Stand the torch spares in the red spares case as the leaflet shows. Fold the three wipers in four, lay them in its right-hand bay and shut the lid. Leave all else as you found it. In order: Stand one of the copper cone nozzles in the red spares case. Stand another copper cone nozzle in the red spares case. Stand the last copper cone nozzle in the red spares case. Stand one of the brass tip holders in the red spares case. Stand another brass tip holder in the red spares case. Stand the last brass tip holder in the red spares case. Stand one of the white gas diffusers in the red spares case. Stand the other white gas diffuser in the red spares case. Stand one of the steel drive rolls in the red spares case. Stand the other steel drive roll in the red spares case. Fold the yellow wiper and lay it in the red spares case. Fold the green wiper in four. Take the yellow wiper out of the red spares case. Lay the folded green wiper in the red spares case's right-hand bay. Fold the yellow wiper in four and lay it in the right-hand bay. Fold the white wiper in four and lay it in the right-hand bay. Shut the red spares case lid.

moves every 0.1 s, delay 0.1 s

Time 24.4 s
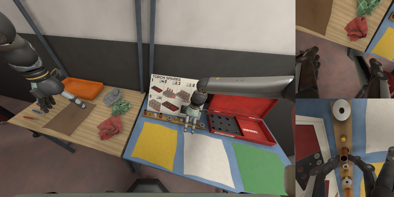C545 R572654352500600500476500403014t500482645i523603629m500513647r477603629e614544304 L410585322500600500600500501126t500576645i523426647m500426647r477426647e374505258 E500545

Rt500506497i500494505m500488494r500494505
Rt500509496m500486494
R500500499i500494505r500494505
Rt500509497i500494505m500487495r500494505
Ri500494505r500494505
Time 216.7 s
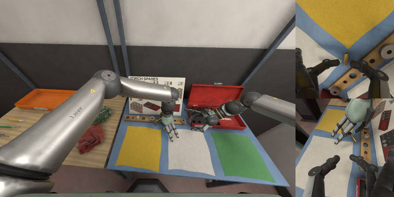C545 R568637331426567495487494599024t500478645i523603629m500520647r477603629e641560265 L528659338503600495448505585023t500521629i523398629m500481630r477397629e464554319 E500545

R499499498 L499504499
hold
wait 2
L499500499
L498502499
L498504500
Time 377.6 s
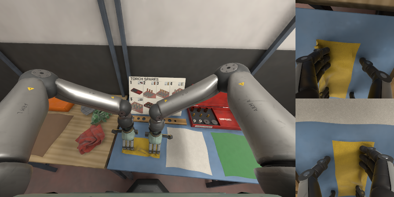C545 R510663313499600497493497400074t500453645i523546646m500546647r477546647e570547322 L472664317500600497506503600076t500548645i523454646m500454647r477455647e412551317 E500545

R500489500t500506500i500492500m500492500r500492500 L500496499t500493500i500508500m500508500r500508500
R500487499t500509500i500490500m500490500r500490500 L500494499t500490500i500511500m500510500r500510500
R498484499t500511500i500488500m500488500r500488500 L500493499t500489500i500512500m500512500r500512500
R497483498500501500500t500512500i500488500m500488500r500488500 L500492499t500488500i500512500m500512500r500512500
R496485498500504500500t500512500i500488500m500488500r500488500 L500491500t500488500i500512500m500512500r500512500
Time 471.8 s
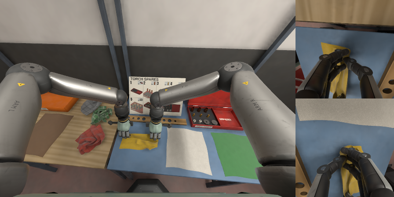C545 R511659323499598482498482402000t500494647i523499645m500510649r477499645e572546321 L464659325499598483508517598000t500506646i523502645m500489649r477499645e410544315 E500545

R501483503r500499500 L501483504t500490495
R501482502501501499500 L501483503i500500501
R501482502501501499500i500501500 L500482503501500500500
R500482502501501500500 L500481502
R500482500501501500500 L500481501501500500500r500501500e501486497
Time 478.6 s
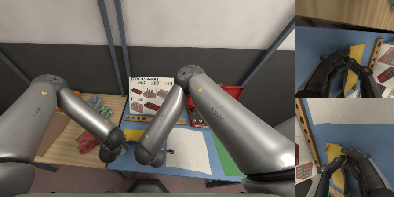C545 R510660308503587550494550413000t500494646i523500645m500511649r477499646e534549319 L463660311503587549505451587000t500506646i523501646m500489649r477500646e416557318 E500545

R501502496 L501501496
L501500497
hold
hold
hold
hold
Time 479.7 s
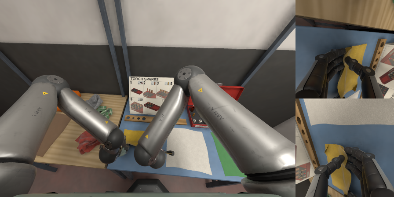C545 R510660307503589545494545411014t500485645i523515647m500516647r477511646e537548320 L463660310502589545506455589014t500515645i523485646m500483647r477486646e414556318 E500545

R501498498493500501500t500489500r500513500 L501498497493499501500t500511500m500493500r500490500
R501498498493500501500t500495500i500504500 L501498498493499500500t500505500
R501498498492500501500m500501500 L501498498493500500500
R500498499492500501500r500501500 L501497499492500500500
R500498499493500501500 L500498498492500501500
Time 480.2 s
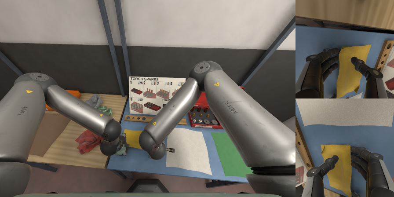C545 R510659306502595532494532405032t500474645i523524646m500524647r477524646e550546322 L463659309502595532506468595032t500526645i523476646m500476647r477476647e407553315 E500545

R501498498493500500500 L501498498493500501500
R501499498494500500500 L501498499494500501500
R500499499495500501500 L501498499495500500500
R500499498496500501500 L501499498497500500500
L500499498498500500500
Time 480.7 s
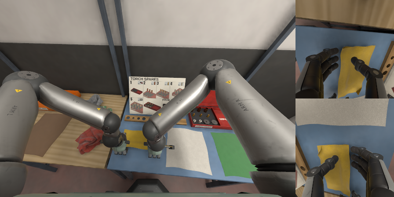C545 R510658305501598521494521403032t500474645i523524646m500524647r477524646e558545322 L464659308501598522506478597032t500526645i523476646m500476647r477476647e404551313 E500545

hold
hold
hold
R500498499500501500500t500503500i500497500m500497500r500497500 L501498501500501500500t500497500i500503500m500503500r500503500
R500496498499503501500t500505499i500498500m500498500r500498500 L502497503499503500500t500497499i500501500m500501500r500501500
R500495497498505502500t500502500i500499500m500499500r500499500 L502495505498505500500t500492498i500503499m500504499r500504499
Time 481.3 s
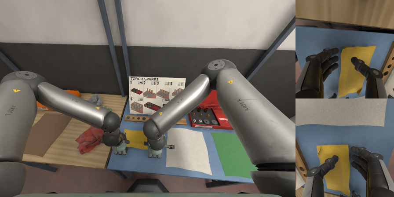C545 R510658305501598521493521402030t500475645i523523646m500523647r477523646e559545322 L463659309501598521507479598030t500525645i523477646m500477647r477477647e403550313 E500545

R499494497497506502500t500503499i500499500m500499500r500499500 L502493506497506499500t500499500i500502500m500501500r500501500
R498492497497507502500t500501500m500499500r500499500 L503492508496507499500t500497500m500502500r500502500
R498491497496509502500t500501500 L503491510495509499500t500502501i500500501m500500501r500500501
R497490496495510503500t500499500 L505490512495510499500i500500501e495489496
R495490496496511504500t500499500 L507490514495511499500
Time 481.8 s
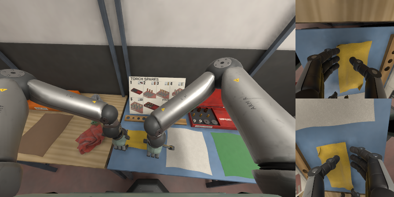C545 R509654304500599514478514403026t500478645i523521646m500521647r477521646e563543322 L465655313505599513521486597025t500521645i523478647m500479647r477479647e399546310 E500545

R495492496497513503500e506496500 L508492514495514499500i500501500
R494494497497515503500e500498499 L508494512496515500500
R493496498499515502500 L507495511497515500500
R494497497499515502500 L508496510498515500500
R494497497499515502500 L509497509498515501500
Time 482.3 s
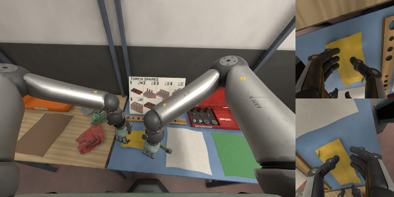C545 R505651302498599510453508412026t500477645i523521646m500521647r477521646e563542322 L469652321508600503546493588026t500522645i523479647m500479647r477479647e401543311 E500545

R493498498500515502500 L510498509498515501500
R493499498500515502500 L510498510498515500500
R492499498500516502500 L510498510498516500500
R492498498499516502500 L510498510498516501500
R492499498499515502500 L511498510498515501500
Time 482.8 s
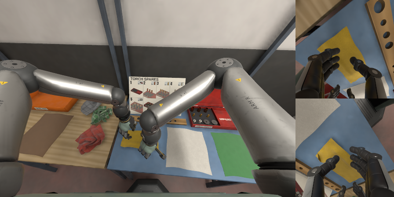C545 R501650301497599510429504430026t500477645i523521646m500521647r477521646e561544322 L474651326508600497570497571026t500522645i523479647m500479647r477479647e408541314 E500545

R493500499500515502500 L511498509498515500500
R493500499500515502500 L509499507498516500500
R492500499500515502500e496502500 L508501505499516501500e518496506
R492501500500515502500e495502500 L509502504499515501500e520496506
R491502501500516502500 L511502503499515500500
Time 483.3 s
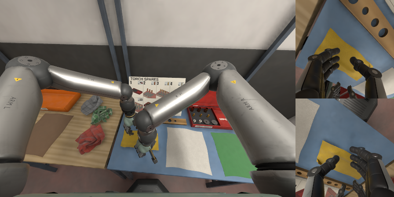C545 R496651301496599510412501453026t500477645i523521646m500521647r477521646e557546322 L478651331505600492588500547026t500522645i523479647m500479647r477479647e417540317 E500545

R490504502500516501500 L511503502499516501500
R491505503500515501500 L510505500500516501500
R491505504500515501500 L510506499500515501500
R492506504501514501500 L510506498500514501500
R492506504501513501500 L509505496500514501500
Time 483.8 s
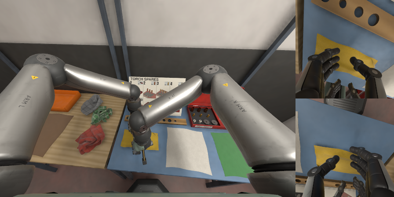C545 R491653304497599510402499481026t500477645i523521646m500521647r477521646e552551322 L484654332500599489598502520026t500522645i523479647m500479647r477479647e427540319 E500545

R493505503500512501500 L507505496500512500500
R494504502500510500500 L506504497500510500500
R495503503500509500500 L505503498500509501500
R496503502500508501500 L505503498500508501500
R498502501501505501500 L504502498500506500500
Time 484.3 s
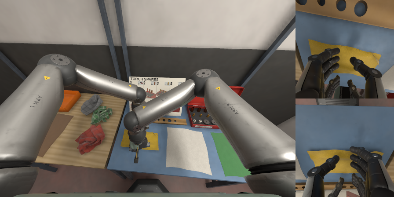C545 R488656306498599511400498502026t500477645i523521646m500521647r477521646e550554322 L487657330497599489600503499026t500522645i523479647m500479647r477479647e434541320 E500545

R499501500501503500500 L503501498500504500500
R499500500500502500500
hold
hold
hold
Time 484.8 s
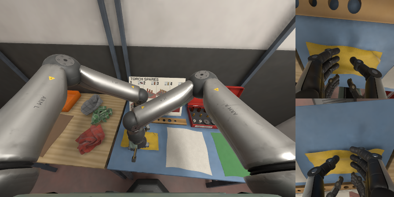C545 R487657306498599511400497506026t500477645i523521646m500521647r477521646e549555322 L488658330496599489600503494026t500522645i523479647m500479647r477479647e435541321 E500545

R500503499 L501503499
R500506499 L501506499
R500509500 L500508500
R500509500e499504500 L500509500
R500509500e499503500 L500509499
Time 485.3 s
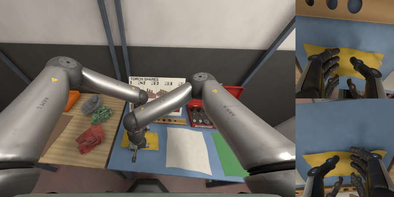C545 R487660307498599511400498506026t500477645i523521646m500521647r477521646e548557322 L488661330496599489600503494026t500522645i523479647m500479647r477479647e435543321 E500545

R500507500 L500507499
hold
hold
hold
hold
L500500499
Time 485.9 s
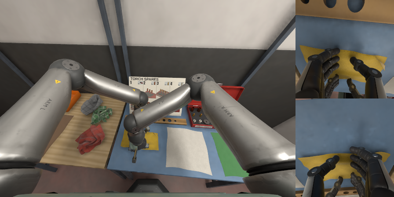C545 R486662307498599511400497506026t500477645i523521646m500521647r477521646e548558322 L488663331496599489600503494026t500522645i523479647m500479647r477479647e436545321 E500545

R500499499
hold
hold
R500500499
R500501499 L500501499
R501502499 L500502499
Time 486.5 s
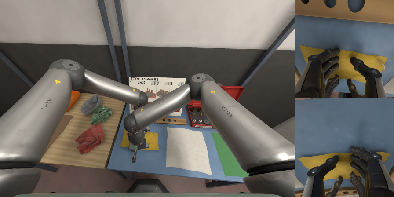C545 R486663307498599511400497506026t500477645i523521646m500521647r477521646e548558322 L488663331496599489600503494026t500522645i523479647m500479647r477479647e436545321 E500545

R501502499 L500503498
R500502500
R500503500 L500503498
hold
hold
Rt500501500m500498500r500499500 Lt500499500i500501500m500503499r500503499
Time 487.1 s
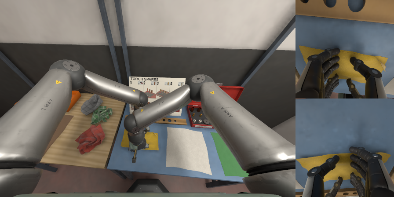C545 R486663307498599511400497506026t500477645i523520646m500521647r477521646e548558322 L488664331497599490600503494026t500522645i523479646m500479647r477479647e436545322 E500545

Rt500504500i500497501m500495500r500495500 Lt500496500i500505500m500506499r500506499
L500502499
Rt500504500m500495500 Lt500496500m500505500r500505500
Rt500504500i500497501m500495500r500495500 Lt500496500i500504500m500504500r500504500
R502502499500500499500t500504500i500497501m500495500 Lt500496500i500504500m500504500r500504500
Rt500504500i500496501m500495500r500495500 Lm500505500r500504500
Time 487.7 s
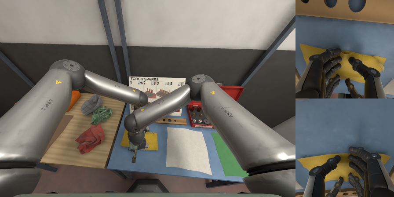C545 R486663307497599511400497506015t500482645i523518646m500515647r477515646e548558322 L488664331496599490600503494014t500518644i523483646m500486646r477486646e436545322 E500545

Rt500504500m500495500r500495500 L501502498t500496500i500504500r500504500
R503503499t500504500i500495500m500495500r500495500 Lm500505500r500504500
Rt500504500i500495500m500495500r500495500 Lt500496500i500504500m500505500r500504500
Rt500504500i500495500m500495500r500495500 Lt500496501i500503501m500505500r500504500
R503502500t500504500i500495500m500495500r500495500 Li500503501m500505500r500504500
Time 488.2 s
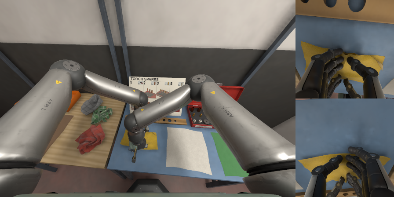C545 R486663307497599510400497506003t500487645i523516646m500508647r477509647e548558322 L488664331497599490600503494004t500514644i523487646m500492647r477491646e436545322 E500545

Rt500504500i500495500m500495500r500495500 L500503499t500496500i500504501m500505500r500505500
Rt500504500m500495500r500495500 Lt500494500i500505500m500506500r500505500
Rt500504500i500496500m500495499r500495500 L500503499t500499499i500505500m500507499r500505500
Rt500505500i500496501m500495499 Lt500499499i500505500m500502499r500505500
R502503499t500506500 L500503499i500505500
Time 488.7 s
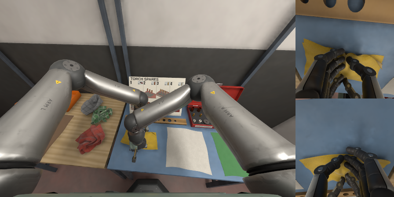C545 R486663307498599510400497506000t500490645i523511646m500504648r477502647e548558322 L488663331497599490600503494001t500513646i523492647m500494648r477497647e436545322 E500545

Ri500496501 L500502498i500505500r500502500
R502503499t500507499i500495500 Li500505500
Ri500495500 L501502499i500505500
R502502499i500495500 Lt500495498i500501499m500504498r500503499
Ri500495500 Lt500490496i500503498m500507497r500505498
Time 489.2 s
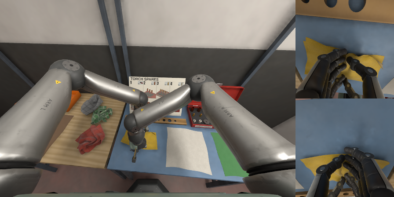C545 R486663307498599511400497506000t500493647i523506646m500506649r477501647e548558322 L488664331496599490600503494002t500513645i523498647m500494647r477500647e436545322 E500545

Ri500495500 L501503498t500486494i500504497m500509496r500507497
Rt500507497i500499499m500493497r500498499
Rt500512495i500498499m500490496r500496498
Rt500516492i500497498m500487495r500493497 L500502499
Rt500516492i500496498
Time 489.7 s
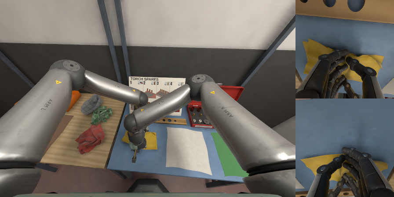C545 R486663307498599511400497506000t500494646i523501646m500506649r477498646e548558322 L488664331497599489600503494001t500511645i523501644m500493647r477504645e436545322 E500545

Rm500487494
R500503500
L500503499
R500502500
Rm500486495
hold
hold
L499502499
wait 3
R500501499t500511493i500502500m500489495r500503500 L500502499
R500500500500501500500t500499497i500511502m500500497r500513502 L500501499499500500500
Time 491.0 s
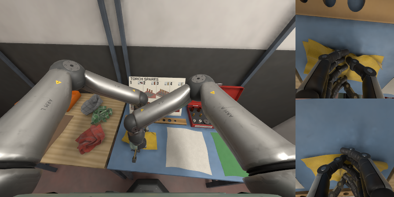C545 R486663307498599511400498506000t500496645i523498644m500507649r477494644e548558322 L488664331497599489600503494001t500511645i523502644m500493647r477504645e436545322 E500545

R499498500t500485499i500517502m500514499r500523503 L500500499497500500500
R499495499t500482500i500522502m500511498r500526502 L500499499497500500500
R500492499t500482501i500517501m500513499r500520501 L500498499496500500500
R501492499i500511501 L500497499495500499500
R500493500500500499500 L500497499495500499500t500492497i500498501m500508498r500499500
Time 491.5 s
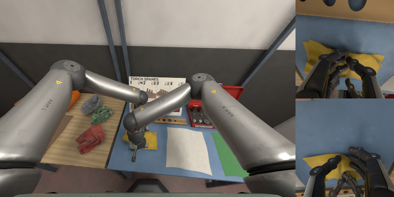C545 R486661307498599511400498507025t500478645i523521646m500521646r477521646e548557322 L488663330497598482600501494000t500510644i523502644m500493647r477506644e436546321 E500545

R499493501 L500497500496500500500t500496498i500497502m500507498r500497501
R499495503498500500500 L500497500496500500500
R500497504497500500500 L500498500495500500500t500496498
R500498505498500499500 L501499499495500500500t500495498
R500499505498500499500 L501500499496500500500
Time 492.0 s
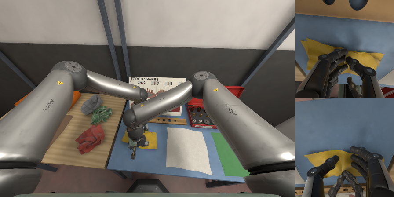C545 R486658309500600508400499507029t500476645i523523647m500523646r477523646e549555322 L488662330498596474600501494000t500511645i523499645m500493648r477503645e437547321 E500545

R499501504498500500500 L500500499496500500500
R500503504498500500500 L499499499495500500500
R501503503498500500500 L500499499495500500500
R501504502498500500500 L500500500497500500500
R500503501 L500500499498500500500
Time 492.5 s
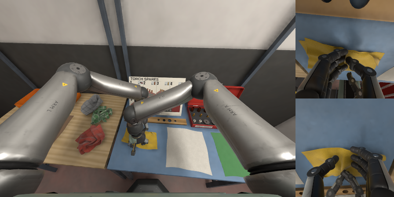C545 R486660312500600503400500507029t500476645i523523647m500523646r477523646e550556322 L488662331498594466600500494000t500511645i523499645m500493648r477503645e439548322 E500545

R500502500 L500499498498500500500
L500499499
hold
hold
R501501499499500500500
R502502499
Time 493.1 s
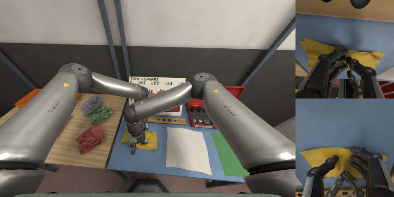C545 R486661312500600503400500507029t500476645i523523647m500523646r477523646e550557322 L488662330498593464600500494000t500511645i523499645m500493648r477503645e440548322 E500545

R502503499
R502504499
R502503499499500500500
R501502499
hold
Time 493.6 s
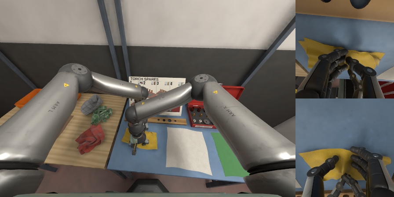C545 R487663312500600501400500507029t500476645i523523647m500523646r477523646e551559322 L488662330498593464600500494000t500511645i523499645m500493648r477503645e440548322 E500545

R501500499
hold
hold
R500500499
R500501499
R500502499
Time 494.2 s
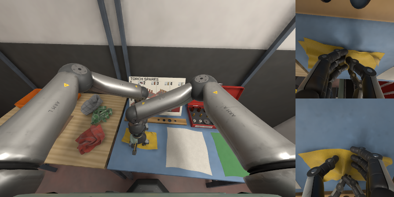C545 R487663312500600501400500507029t500476645i523523647m500523646r477523646e551559322 L488662330498593464600500494000t500511645i523499645m500493648r477503645e440548322 E500545

R500502499
R500503499
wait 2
Rm500501501
Ri500501500
hold
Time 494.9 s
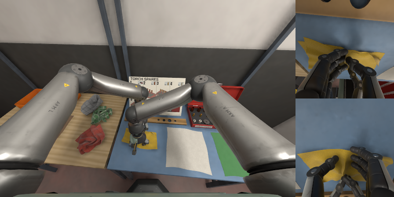C545 R486664312500600501400500507029t500475645i523523646m500522646r477523646e550559322 L488662331498593464600500494000t500511645i523499645m500493648r477503645e440549322 E500545

hold
Rt500503500i500497500m500498500r500498500
Rt500504500i500495500m500496500r500496500
hold
Rt500504500i500495500m500496500r500496500
Rt500504500i500495500m500496500r500496500
Rt500504501m500497501
Rt500504501i500496501m500497501r500496501
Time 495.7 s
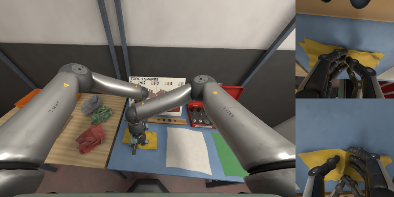C545 R486664312500600501400500507019t500480645i523516646m500517646r477518646e551559322 L488662331498593464600500494000t500511645i523499645m500493648r477503645e440548322 E500545

Rt500504500i500496500m500497500
Rt500505500i500495500m500496500r500496500
Rt500506500i500494500m500495500r500495500
Ri500495500r500495500
Rt500506499i500495500m500496500r500495500
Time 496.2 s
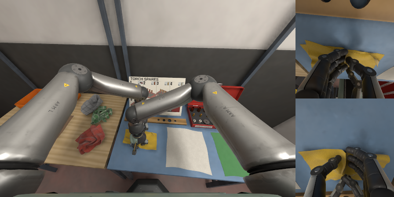C545 R486663312500600501400500507011t500484645i523510647m500513646r477513647e550559322 L488662331498593464600500494000t500511645i523499645m500493648r477503645e440549322 E500545

Rt500506499i500494500m500495500r500495500
Rt500506499m500495500r500495500
Rt500506500i500494500m500495500r500495500
Rt500503500i500495500m500495500r500495500
R501502498t500501500m500495500r500495500
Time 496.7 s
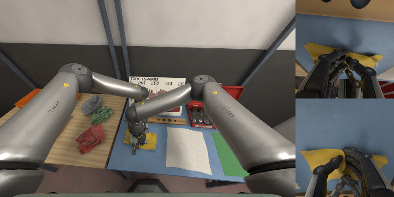C545 R486663312500600501400500507003t500488646i523504647m500508647r477507647e550559322 L488662331498593464600500494000t500511645i523499645m500493648r477503645e440548322 E500545

Rt500500499m500495500r500494500
R501503499m500494499
Rt500503499m500496499r500498499
Rt500509497i500496498m500497498r500497498
Rt500515494i500493497m500495497r500495497
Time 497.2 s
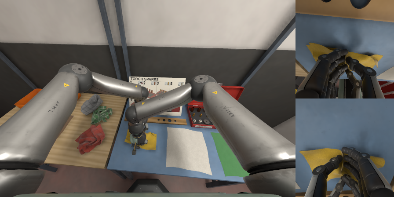C545 R486663312500600501400500507001t500486646i523501647m500504647r477502647e551559322 L488662331498593464600500494000t500511645i523499645m500493648r477503645e440548322 E500545

Rt500518492i500491496m500492496r500493496
hold
hold
hold
Ri500497498
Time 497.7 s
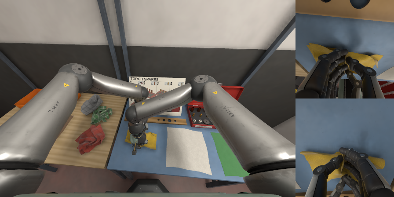C545 R486663312500600501400500507001t500488645i523494644m500506647r477501646e550559322 L488662331498593464600500494000t500511645i523499645m500493648r477503645e440548322 E500545

hold
hold
R500503498
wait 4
R500502498
hold
hold
hold
R500500498501500500500t500514494i500499500m500492497r500495498 L500497499t500496498m500506498
R500498498t500513494i500501500m500493497r500496498 L500495499501500500500i500499500
R500494498502500500500t500512495 L500492499502500500500
R500490499503500500500t500510496i500501500m500493498r500498499 L500490498503500500500t500497499
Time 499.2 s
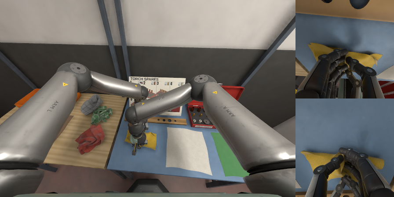C545 R487662312500600503400500507000t500489645i523495644m500508647r477500645e550558322 L488660330498594466600500494000t500511645i523498645m500493648r477503645e439547321 E500545

R500486499503500500500t500509496 L500487498503500500500m500505498r500499500
R501484498503500500500 L500485498503500500500
R501483498503500500500 L500484499503500500500
R500482499503500500500t500508497i500501501m500493497e496479499 L500483499503500500500
R500482499503500499500t500507497e492473498 L501482498503500500500
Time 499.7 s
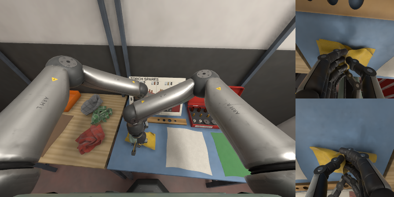C545 R486654312500600509400499507000t500490645i523495644m500508648r477500645e549551322 L488652330498596471600500494000t500511645i523498645m500493648r477502645e435541320 E500545

R500482499503499499500e495477498 L500483498
R500482498502500500500 L500483499502500500500
R500482499502500500500 L501483499502500500500
R501482499502500500500e499480497 L501483499502500500500
R501482499502500500500e496474495 L500484498502500500500
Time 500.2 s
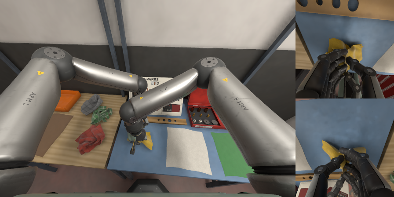C545 R486644311501599513400500506000t500490645i523496645m500508648r477500645e548540321 L488643330498597475600500494000t500511645i523498645m500493648r477502645e432534319 E500545

R500482499502500500500e497478495 L500483499502500500500
R500482498502500499500 L500483498502500500500
R501483498502500500500 L501483499502500500500
R501484499502500500500 L501484499502500500500
R500486499502500500500e499487496 L501487499
